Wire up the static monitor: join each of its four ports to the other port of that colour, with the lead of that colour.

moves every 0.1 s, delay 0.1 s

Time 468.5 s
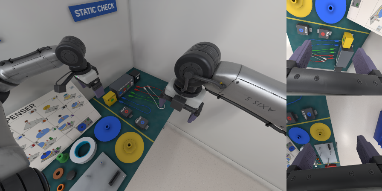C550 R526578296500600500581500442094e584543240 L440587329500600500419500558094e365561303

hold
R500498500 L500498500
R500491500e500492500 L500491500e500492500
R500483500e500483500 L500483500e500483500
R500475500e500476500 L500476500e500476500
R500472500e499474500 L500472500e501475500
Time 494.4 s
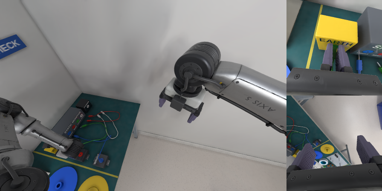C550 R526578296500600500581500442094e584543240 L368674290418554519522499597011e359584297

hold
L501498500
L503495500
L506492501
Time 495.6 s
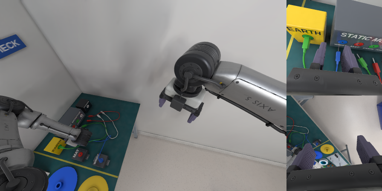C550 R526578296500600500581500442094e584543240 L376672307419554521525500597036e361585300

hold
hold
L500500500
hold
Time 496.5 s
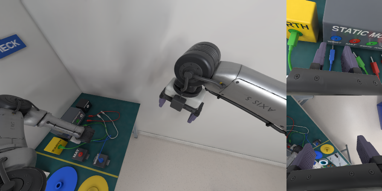C550 R526578296500600500581500442094e584543240 L377677310419554521525499597036e365587302

L499514499
L499508500
L500503500
hold
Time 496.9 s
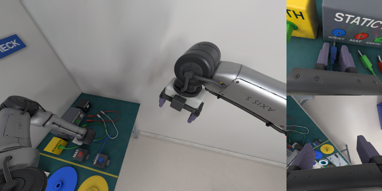C550 R526578296500600500581500442094e584543240 L376683310419554521525500597025e367591304

L500500500500500500475
L500500500
hold
hold
hold
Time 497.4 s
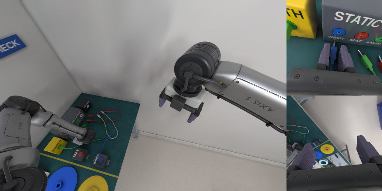C550 R526578296500600500581500442094e584543240 L377683310419554521525500597017e367591304

hold
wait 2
L501498500
L503495499
L506488499
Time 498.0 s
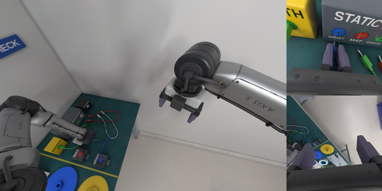C550 R526578296500600500581500442094e584543240 L377683310419554521525500597011e367591304

L508483499500499500500
L507480500
L505482500500499500500
L503488500500499500500
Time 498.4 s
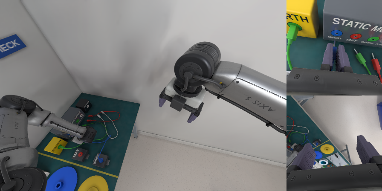C550 R526578296500600500581500442094e584543240 L379677310419554521524499597011e366589303

L501494500
hold
hold
hold
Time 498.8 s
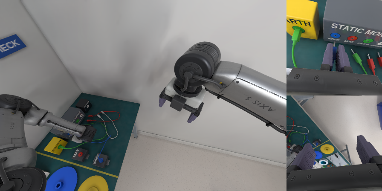C550 R526578296500600500581500442094e584543240 L380674310418554520523499597011e364587302

L495500502
L491500503
L490500503
L493500501
L495500501
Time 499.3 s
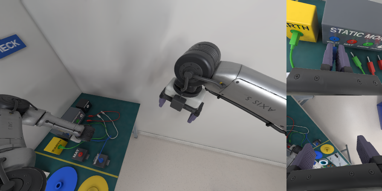C550 R525578296500600500581500442094e584543240 L377674311418554520523499597011e363586301

L496500501
L497500501
hold
hold
